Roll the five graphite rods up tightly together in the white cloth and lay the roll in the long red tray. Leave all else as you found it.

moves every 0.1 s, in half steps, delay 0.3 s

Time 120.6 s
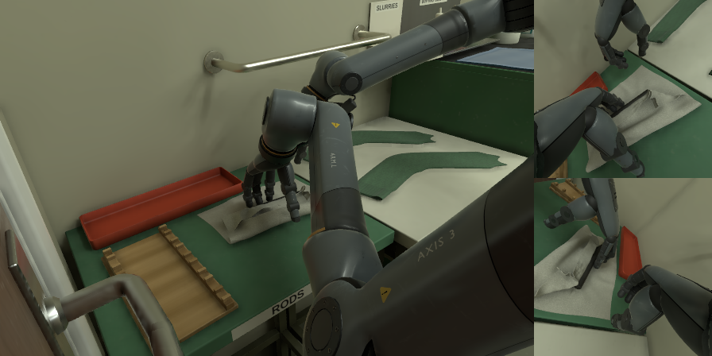C529 R504592440493599511404496474032t517523624i526571625m506571625r485571621e615517435 L498599402508599486552484416096t517513622i529394624m506393624r482393621e517569302

hold
hold
hold
hold
hold
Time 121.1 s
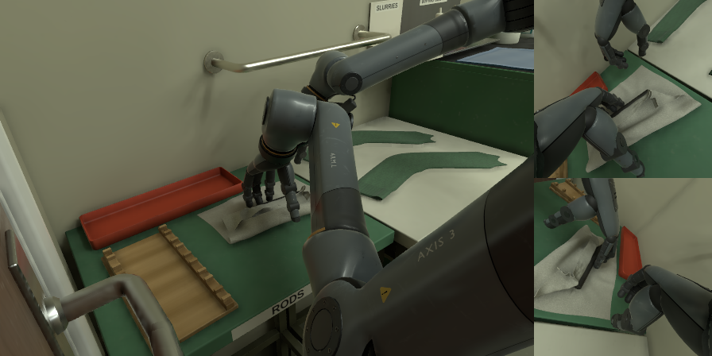C529 R504592440493599511404496474032t517523624i526571625m506571625r485571621e615517435 L498599402508599486552484416096t517513622i529394624m506393624r482393621e517569302

hold
hold
hold
hold
hold
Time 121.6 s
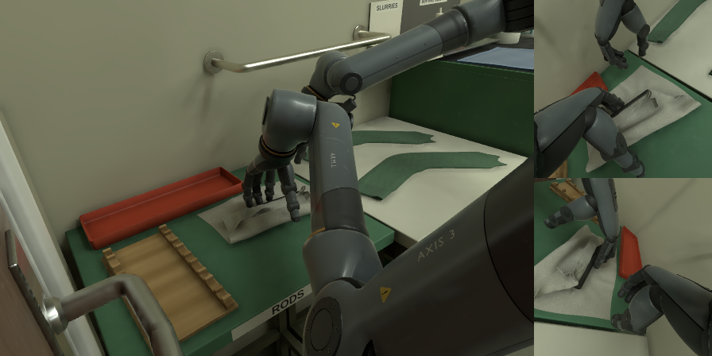C529 R504592440493599511404496474032t517523624i526571625m506571625r485571621e615517435 L498599402508599486552484416096t517513622i529394624m506393624r482393621e517569302

hold
hold
hold
hold
hold
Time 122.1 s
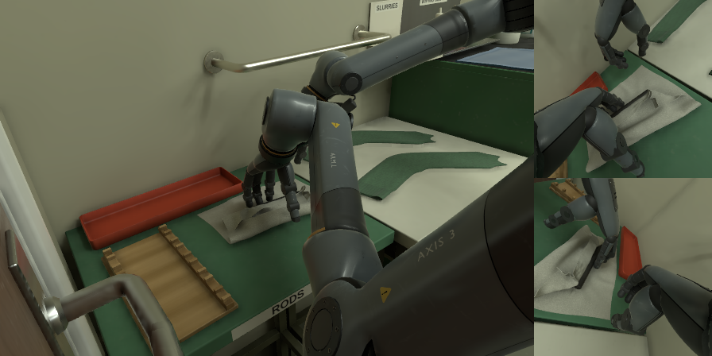C529 R504592440493599511404496474032t517523624i526571625m506571625r485571621e615517435 L498599402508599486552484416096t517513622i529394624m506393624r482393621e517569302

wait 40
L495500504t500498501i500502501m500502500r500502500
L490500508502500501500t500496501i500504501m500505500r500504500
L488500509
L490500508502500501500m500502500
L490498508502500501500t500497501m500501500r500503500
L491498506503500502500t500490502i500501500m500503500r500505500
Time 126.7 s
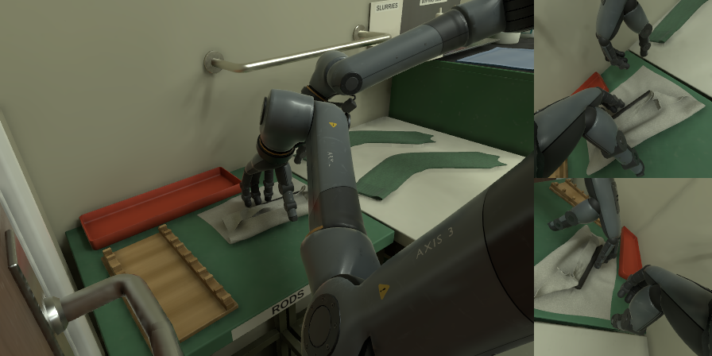C529 R504592440493599511404496474032t517523624i526571625m506571625r485571621e615517435 L496599403508599487552485416096t517511622i529399625m506396624r482397621e517569303

L493500507t500496501i500500499m500505500r500504500
L493502507t500498500i500499498m500505500r500504500
L493500507502500501500m500505500r500503500
L493500507t500498499i500500498m500505500r500504500
L495498509502500501500t500495499i500502499m500504500r500504500
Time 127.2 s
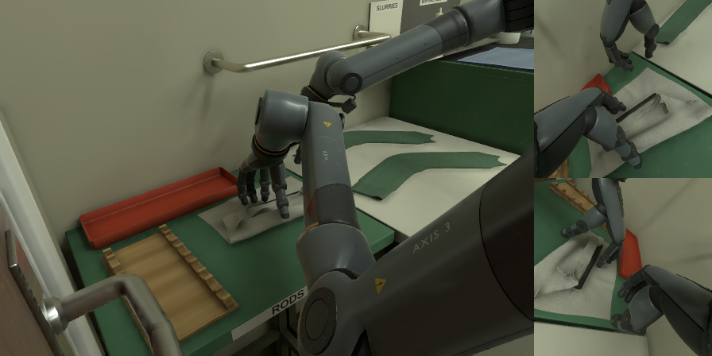C529 R504592440493599511404496474032t517523624i526571625m506571625r485571621e615517435 L494599406507599488552487416085t517504624i528405627m506402624r483402621e516568304

L495498509t500498499i500505500m500505500r500505500
L493500507502500501500t500496500i500505500
L494500506t500493500i500504500m500503500r501506500
L496500507t500498500m500502500r500502500
L495500509502500501500t500495500i500505500m500505500r500504500
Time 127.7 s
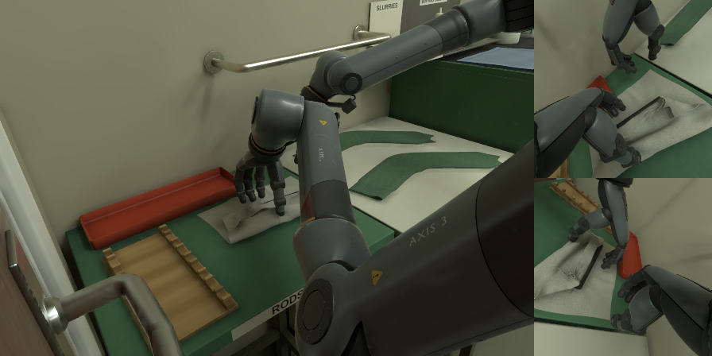C529 R504592440493599511404496474032t517523624i526571625m506571625r485571621e615517435 L492599408506599490552488416076t517500624i528407625m506408624r483408621e516567305

L495500509t500494500m500502500r500505500
L494498506t501484500i499509500m500504500
L496498507t500497500i500504500m500504500
L495498509502500501500t500496500i500504500m500503500r500505500
L495498509t500488498i499508499m500506499r501507500
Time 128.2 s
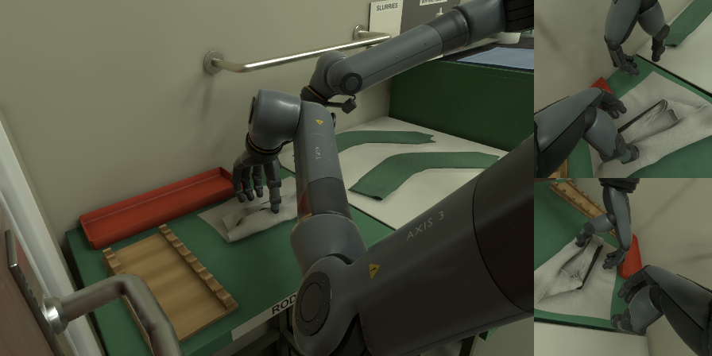C529 R504592440493599511404496474032t517523624i526571625m506571625r485571621e615517435 L490599410506599491552489416059t517489624i527415625m506413624r484416621e515566307

L496500507t500501500i500501500m500500501r500502500
L498500503m500502500r500499500
hold
hold
Lr500499500
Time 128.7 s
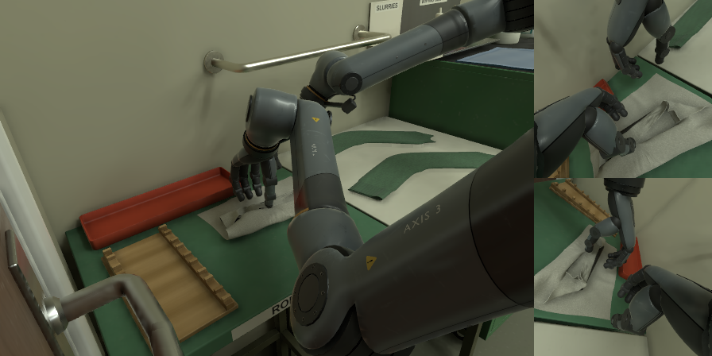C529 R504592440493599511404496474032t517523624i526571625m506571625r485571621e615517435 L489598412505599491552490416047t517483623i526421624m506418625r485421621e515566309

L500496500t500503500i500497500m500497500r500497500
L501486498t500508500i501492500m500492500r499491500
L502474497t500513500i501487500m500487500r499487500
L505476496t500515500i501486500m500485500r499486500
L507486493502500501500i501490500r499490500
L512496488505500503500m500495500e499506478
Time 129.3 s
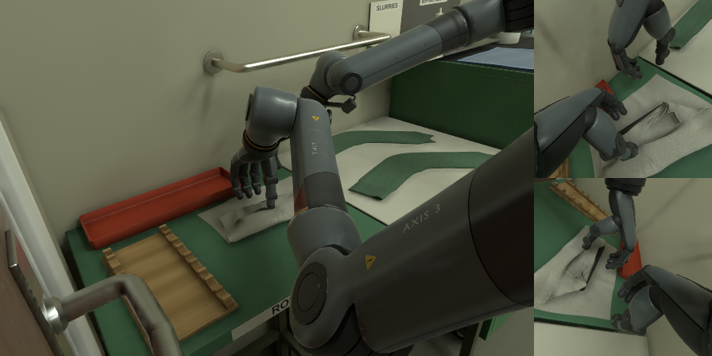C529 R504592440493599511404496474032t517523624i526571625m506571625r485571621e615517435 L489597412505599491552490415059t517490624i527416625m506416624r484416621e515565309

L515502483507500504500
L519504481509502505500
L519502481510502506500
L514502485509502505500
L509506489505500503500
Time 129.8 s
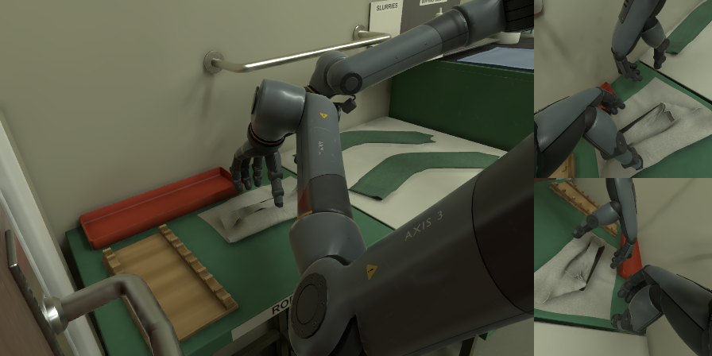C529 R504592440493599511404496474032t517523624i526571625m506571625r485571621e615517435 L492594409503600495552495415088t517506624i528401625m506401624r483401621e515567303

L506510494
L503514499
L500518500
L501518498
L501514498
